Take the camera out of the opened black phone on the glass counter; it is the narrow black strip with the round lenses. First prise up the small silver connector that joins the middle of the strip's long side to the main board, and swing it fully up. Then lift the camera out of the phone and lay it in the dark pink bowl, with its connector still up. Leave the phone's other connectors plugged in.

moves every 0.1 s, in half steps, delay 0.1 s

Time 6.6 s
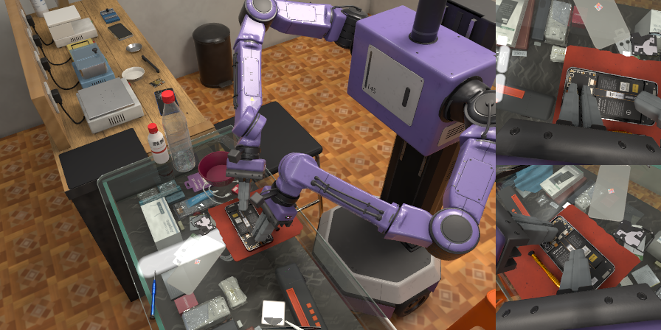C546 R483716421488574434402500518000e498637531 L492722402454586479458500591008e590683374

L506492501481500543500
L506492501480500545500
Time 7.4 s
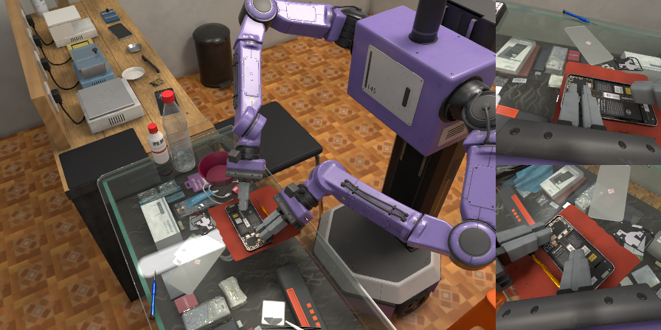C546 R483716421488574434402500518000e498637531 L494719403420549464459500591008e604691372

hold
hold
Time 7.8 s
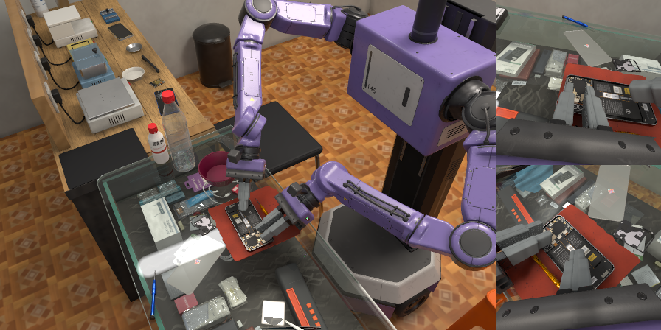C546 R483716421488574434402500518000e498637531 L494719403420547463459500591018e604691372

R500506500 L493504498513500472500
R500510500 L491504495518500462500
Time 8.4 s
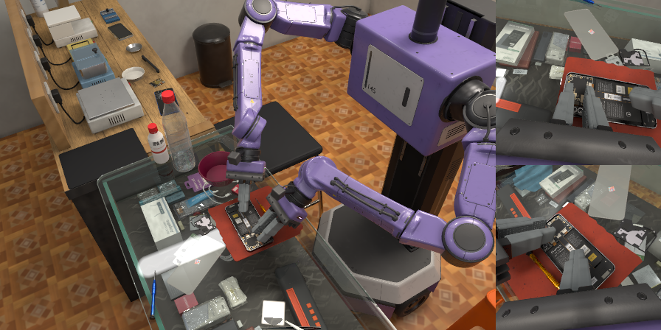C546 R483717420488574434402500518000e498637531 L492720402434569470458500591018e597686372

R497508500 L495504497520500458500
L497502500515500470500
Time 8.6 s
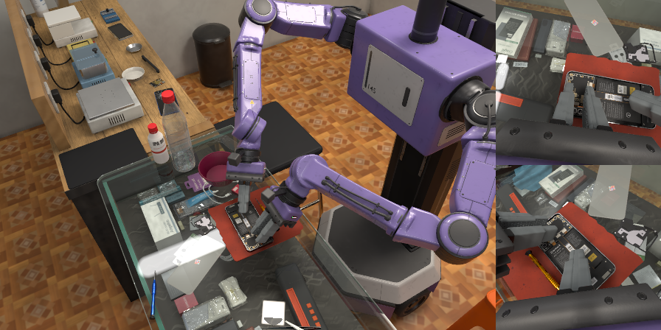C546 R483718420488574434402500518000e498638530 L491721402446581475458500591018e591683373

hold
hold
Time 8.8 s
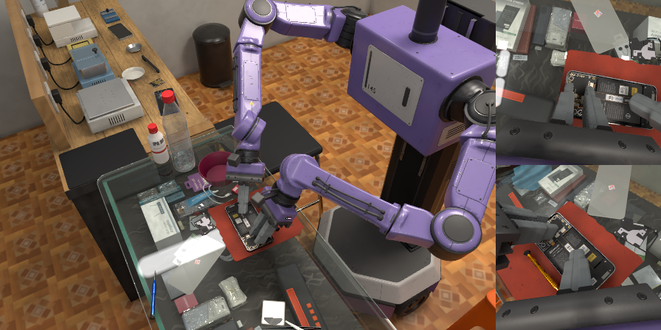C546 R482719420488574434402500518000e498638530 L491721401453586479458500591018e590682373

hold
hold
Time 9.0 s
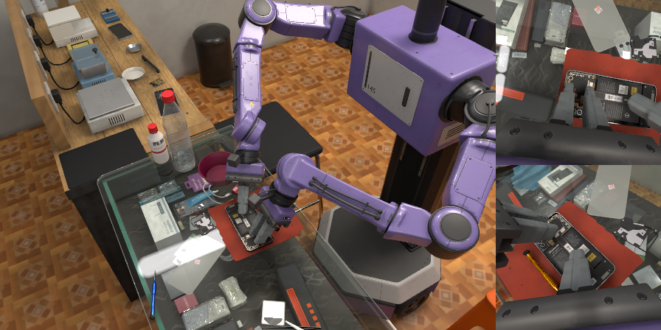C546 R482719420488574434402500518000e498638530 L491721402455587480458500591018e589681374

hold
R500502500
R500506500
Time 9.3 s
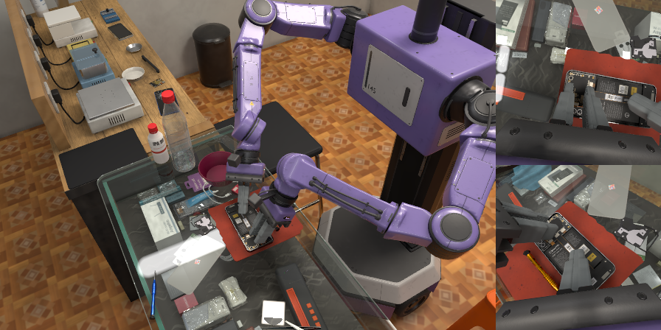C546 R482719420488574434402500518000e498638530 L491721402455587480458500591018e589681374

R500508500
R500510500
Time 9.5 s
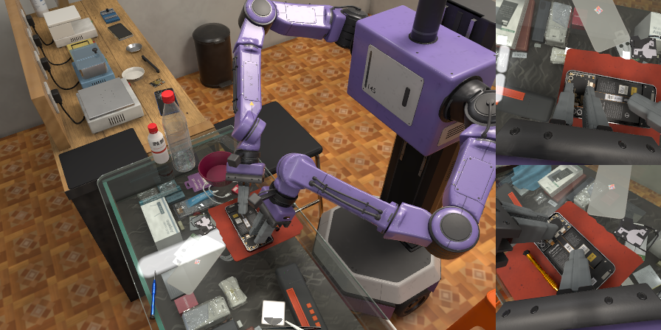C546 R482719420488574434402500518000e498639530 L491721402455587480458500591018e589681374

R500510500
R500512500
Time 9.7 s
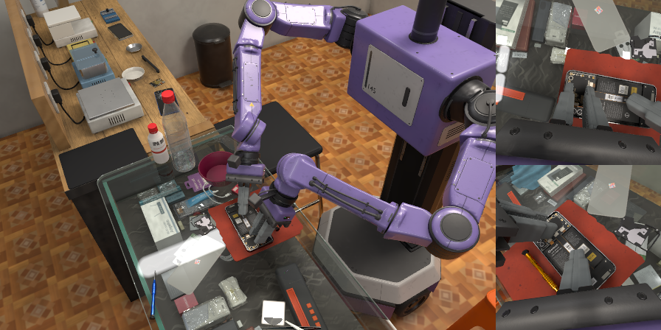C546 R482720420488574434402500518000e498639530 L491721402455587480458500591018e589681374

hold
hold
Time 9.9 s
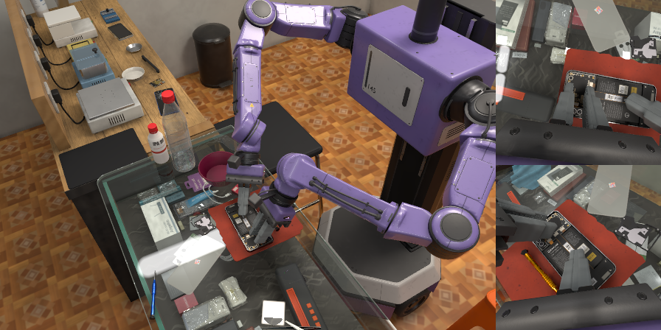C546 R482720420487574434402500518000e498639530 L491721402455587479458500591018e589681374

R500510500
hold
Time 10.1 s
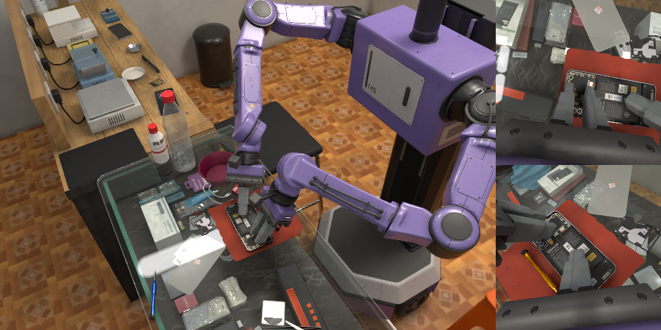C546 R482720420487573433402500518000e498639530 L491721402455587479458500591018e589681374

hold
R500512500 L497502500502502496494
L496504498502502493500
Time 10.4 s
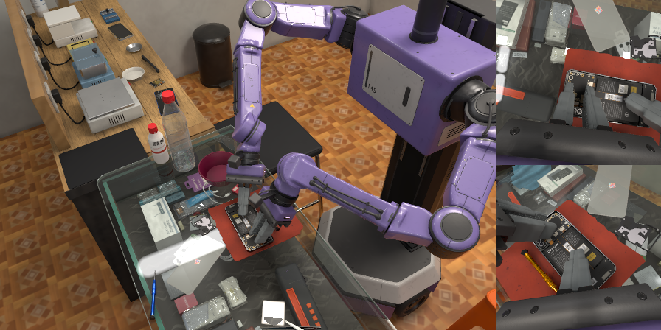C546 R482720420487573433402500518000e498639530 L491721402455587479458500591015e589681374

L499502498502502493496
R500510500 L502502499502500496500
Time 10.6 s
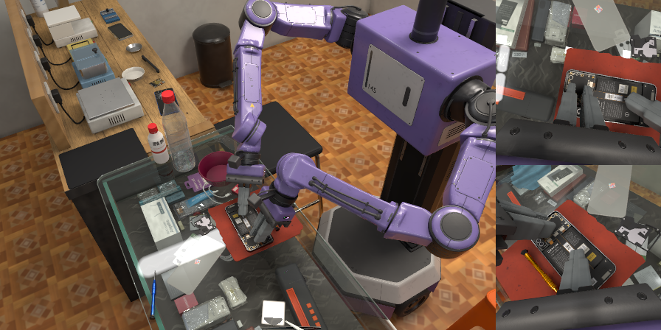C546 R482720420487573433402499518000e498639530 L491721402456588480459500591012e589681374

L503498500
L503498500
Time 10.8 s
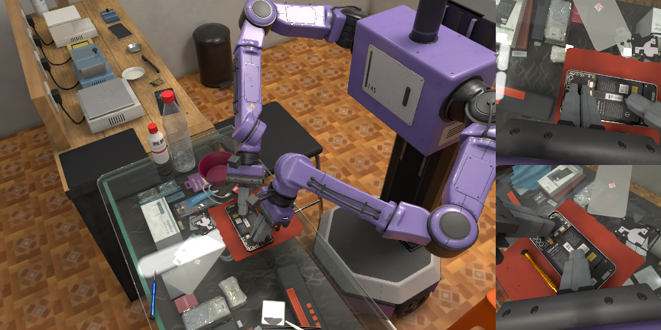C546 R482720420487573433402499518000e498639530 L492721402457588481459500591006e589681374

L501496502
L504496502
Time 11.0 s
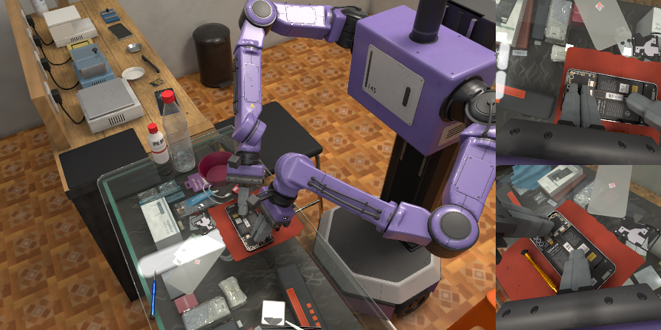C546 R482720420487573433402499518000e498639530 L492721402457588481459500591006e589681374

L504498502500500500504
L505500503500500500504e504506499
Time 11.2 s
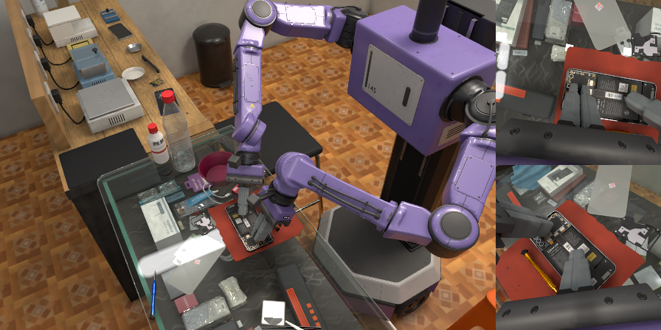C546 R482720420487573433402500518000e498639530 L492721402457588481459500591006e589680374

L507502502e503508500
L506502501502500499497
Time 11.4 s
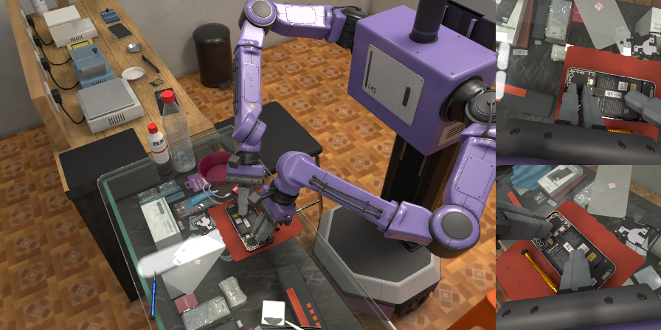C546 R482720420487573433402499518000e498639530 L493720402457588481459500591010e589681373

hold
L500500500500500500511
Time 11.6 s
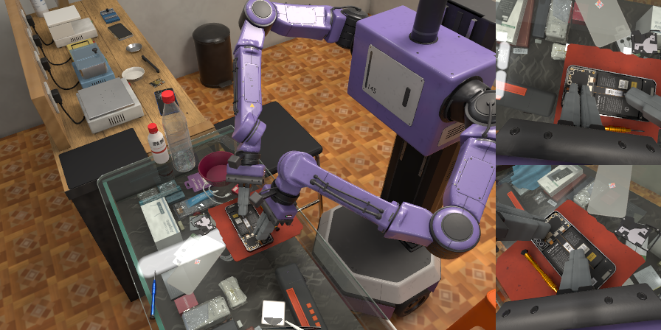C546 R482720420487573433402499518000e498639530 L493720402457588481459500591004e590681373

hold
hold
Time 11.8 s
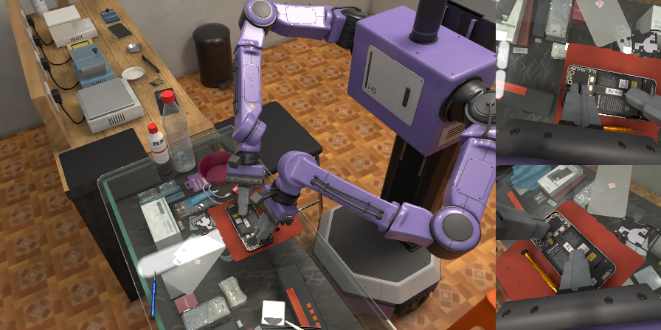C546 R482720420487573433402499518000e498639530 L493720402457588481459500591015e590681373

hold
L499502498498500501500
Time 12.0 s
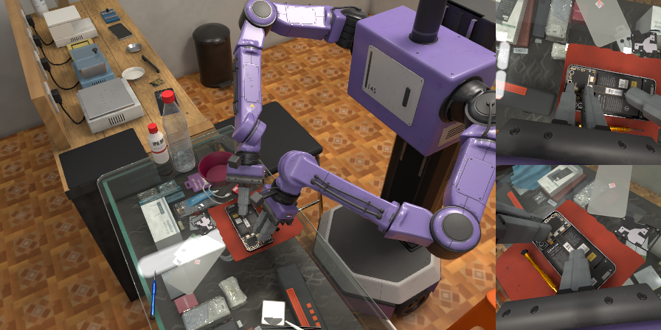C546 R482720420487573433402499518000e498639530 L493720403457588481459500591015e590681373

L502502499493500513500
L503500500489500524500
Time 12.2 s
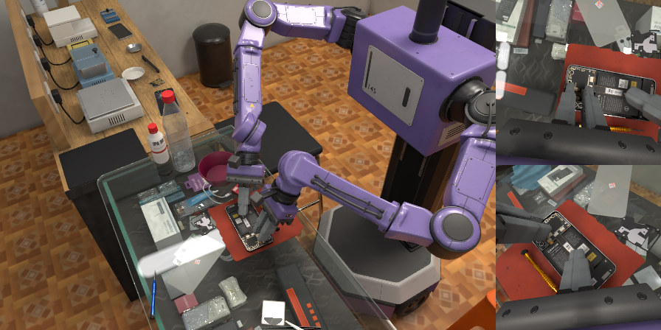C546 R482720420487573433402500518000e498639530 L493720402457588480459500591015e590681373

L504500502490500523500
L501498502494500515500
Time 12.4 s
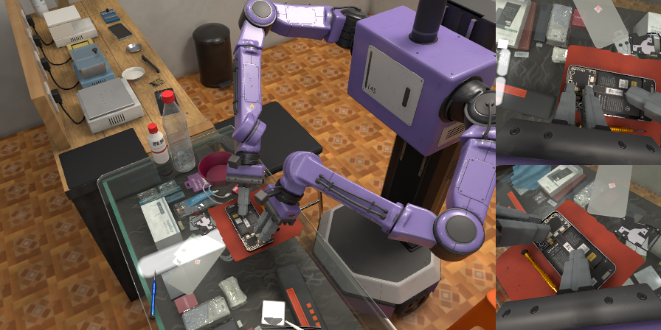C546 R482720420487573433402499518000e498639530 L494720403449583477459500591015e593683372

L500500500
hold
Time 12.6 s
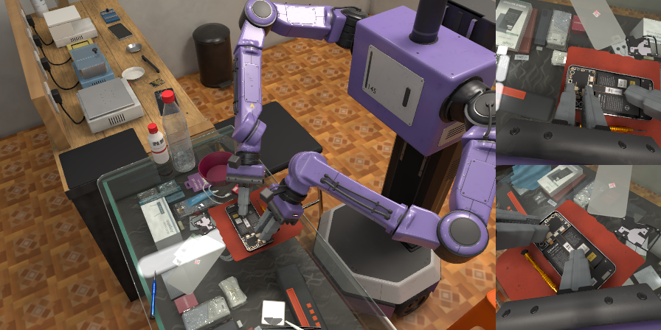C546 R482720420487573433402499518000e498639530 L494720403447581476459500591015e594683372

hold
hold
hold
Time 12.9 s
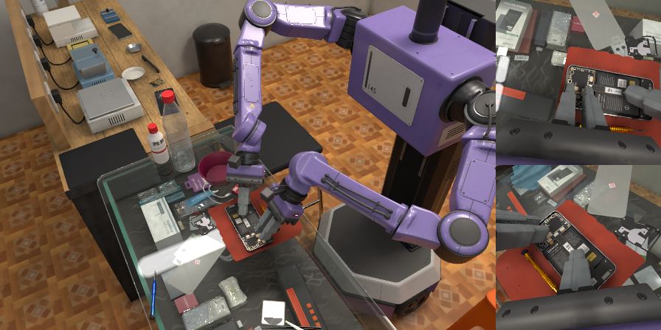C546 R482720420487573433402499518000e498639530 L494720403447581476459500591015e594683372

hold
L497502497
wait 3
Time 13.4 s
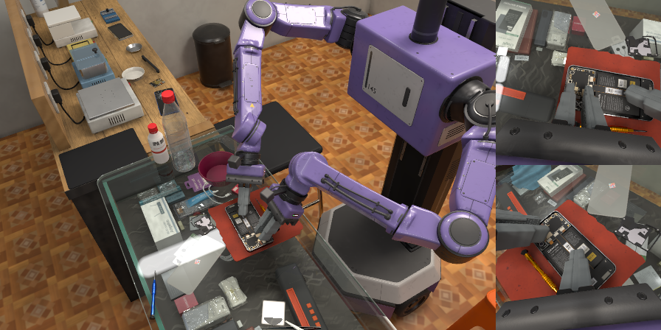C546 R482720420487573433402499518000e498639530 L494720403447581476459500591015e594683372

L494504499504500492504
L490504498507500487500
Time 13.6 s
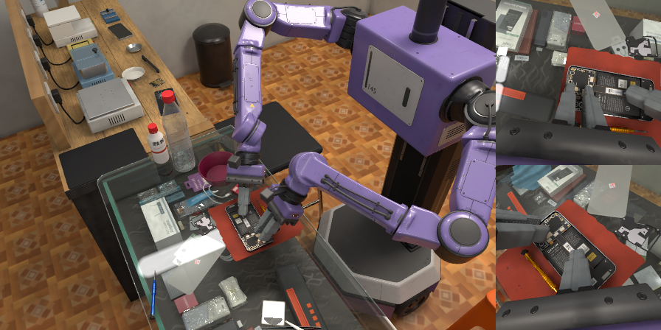C546 R482720420487573433402499518000e498639530 L494720402447581476459500591015e594683372

L487506497509500480497
L486506496511500478500
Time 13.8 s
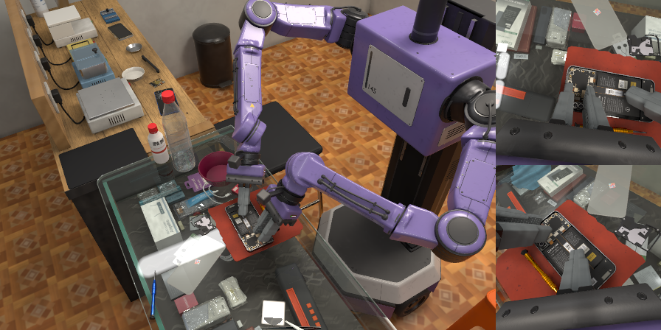C546 R482720420487573433402499518000e498639530 L493721402450584478459500591017e592683372

L488508494510500477500
L489508496509500480500
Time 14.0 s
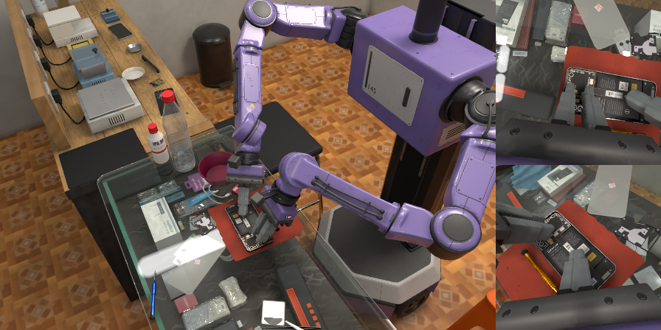C546 R482720420487573433402500518000e498639530 L492721402456588480459500591016e590682373

L492506496506500485500
hold
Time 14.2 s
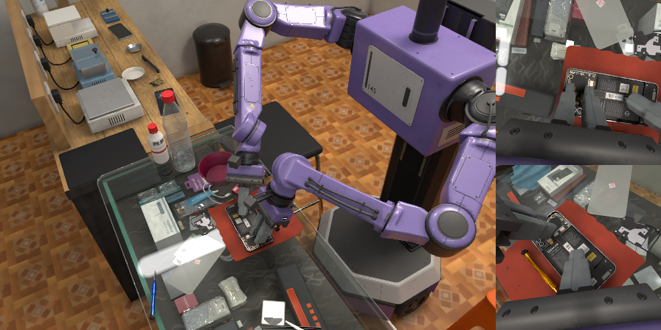C546 R482720420487573433402499518000e498639530 L491722402462591483459500591016e587680375

hold
hold
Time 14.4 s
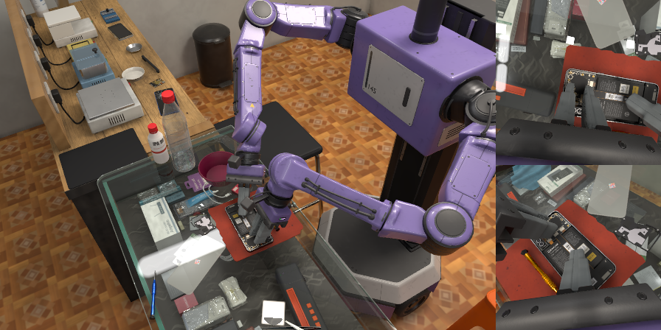C546 R482720420487573433402499518000e498639530 L491722402463592484459500591016e586680375

hold
L499504498500500500491
hold
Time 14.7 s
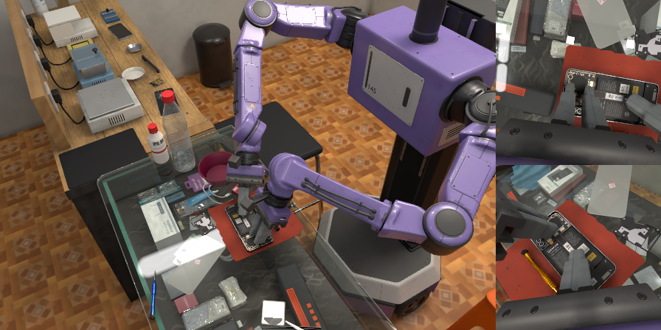C546 R482720420487573433402499518000e498639530 L491722402463592484459500591014e586680375

hold
hold
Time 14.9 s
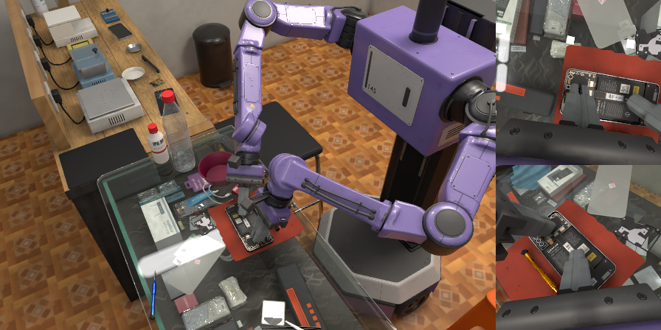C546 R482720420487573433402499518000e498639530 L491722402463592484459500591003e586680375

hold
L497502500
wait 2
L500500500
L503498500
L504498499
L503496500
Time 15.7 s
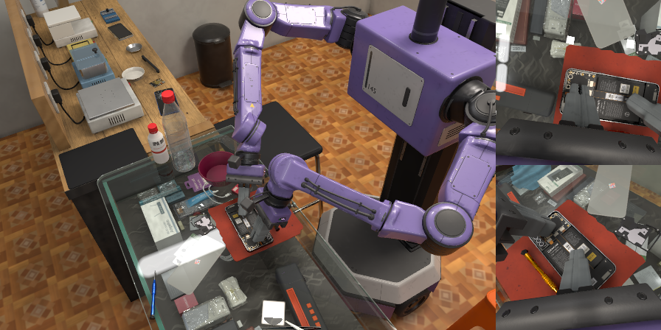C546 R482720420487573433402499518000e498639530 L491722402463592484459500591003e586680375

L503496500
L503496500
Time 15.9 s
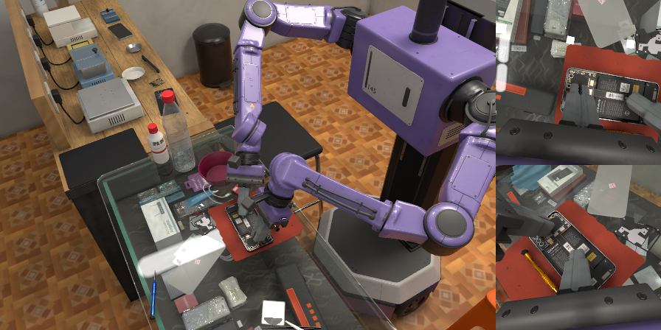C546 R482720420487573433402499518000e498639530 L492721402463592484459500591003e586680375

L506498501
L506498501
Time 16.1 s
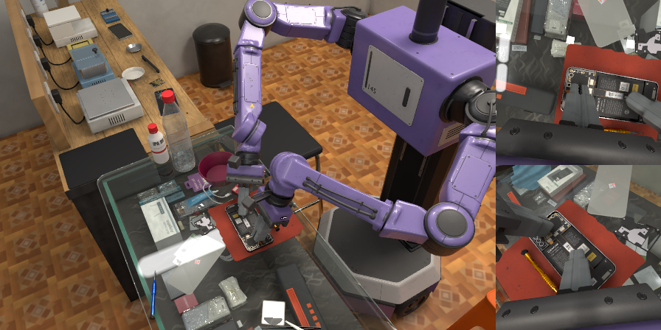C546 R482720420487573433402499518000e498639530 L492721402463592484459500591003e587680375

L506500501
L506502501
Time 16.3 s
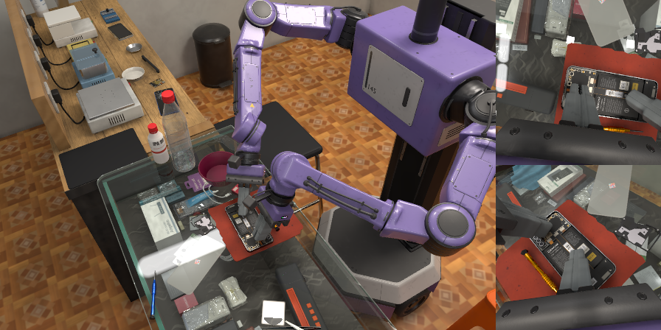C546 R482720420487573433402499518000e498639530 L493721402463592484459500591003e587680374

L503502500
L501502502500500500512
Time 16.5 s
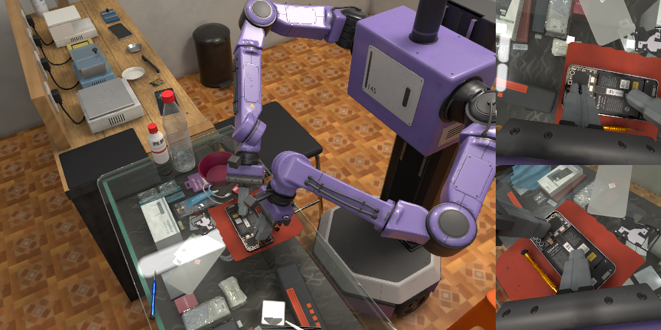C546 R482720420487573433402499518000e498639530 L493721402463592484459500591003e588680374

hold
hold
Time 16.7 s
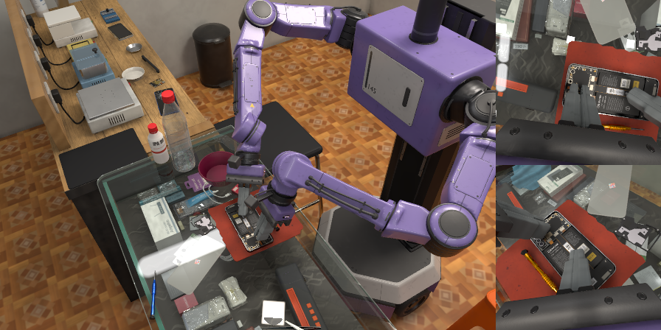C546 R482720420487573433402499518000e498639530 L494721402463592484459500591015e588680374

hold
L499500498500500503500
L499500498496500511500
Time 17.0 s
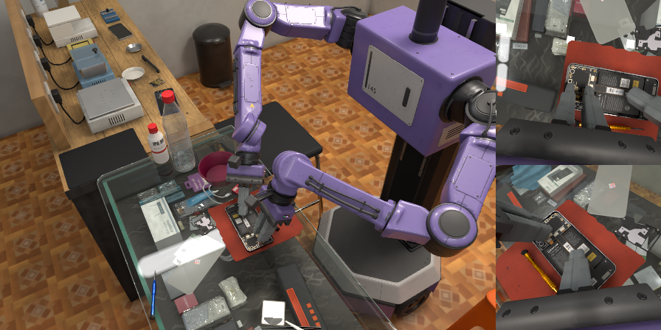C546 R482720420487573433402499518000e498639530 L494721402463592484459500591015e587680374

L502498499491500520500
L503498500487500528500
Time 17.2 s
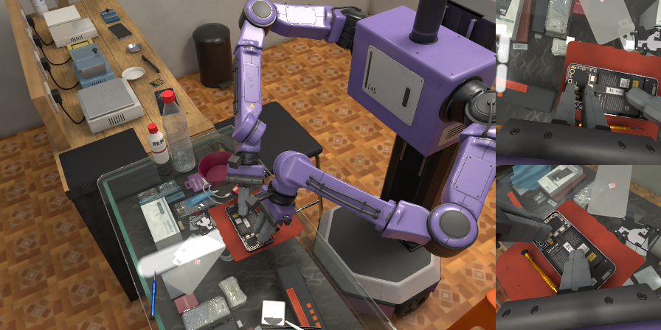C546 R482720420487573433402500518000e498639530 L493721402460590482459500591015e589680373

L503498500485500530500
L501498502490500523500e526520494
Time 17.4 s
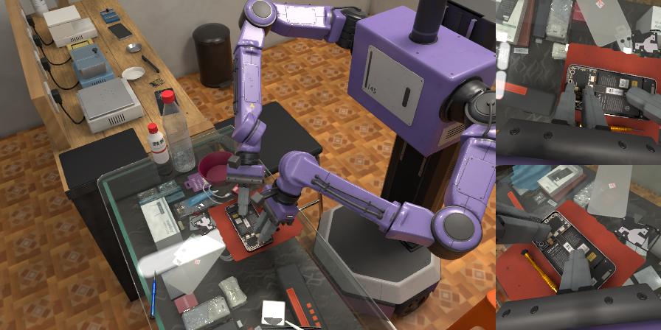C546 R482720420487573433402499518000e498639530 L494720402453586479459500591015e592682372

hold
hold
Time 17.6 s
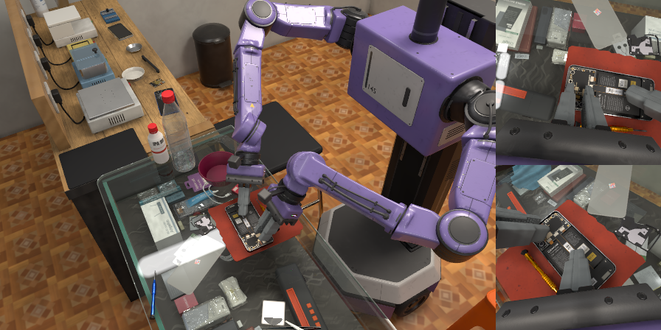C546 R482720420487573433402499518000e498639530 L494720402448582477459500591015e593682372

hold
hold
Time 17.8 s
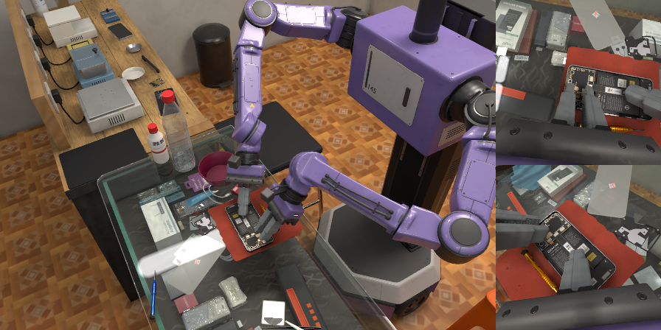C546 R482720420487573433402499518000e498639530 L494720403446581476459500591015e594683372

L499502498500500500485
hold
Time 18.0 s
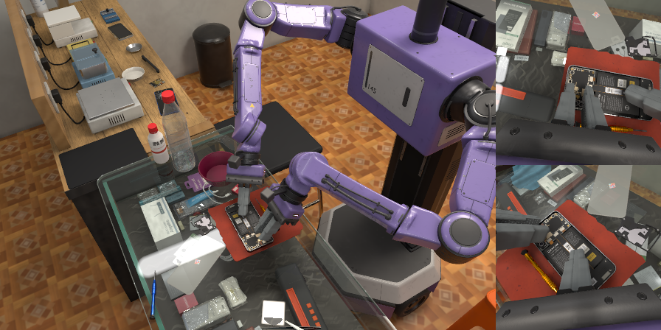C546 R482720420487573433402500518000e498639530 L494720403446581476459500591013e594684372

hold
hold
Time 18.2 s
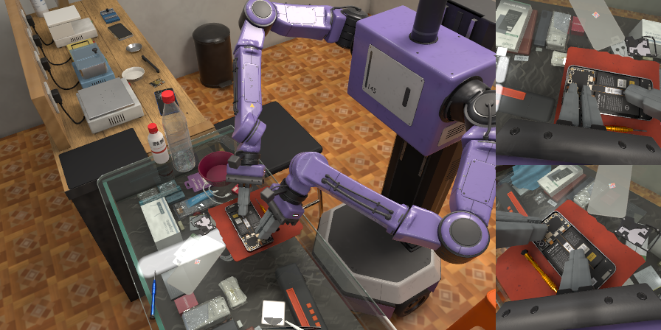C546 R482720420487573433402500518000e498639530 L494720403446581476459500591008e594684372

L499500498
L500498500
L500494500
L499490498
L497486500
